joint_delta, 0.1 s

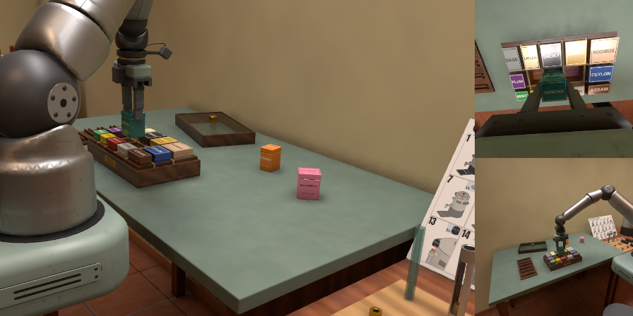R joints -27 46 40 90 -33 57 75, 380 461 133, 0 0 -100, 4 -100 0, 47. Torso joints 531. Base. Camera -112 -650 411, 56 77 -31, 81 -58 4

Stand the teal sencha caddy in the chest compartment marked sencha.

R498505496501497494501490 B500500500
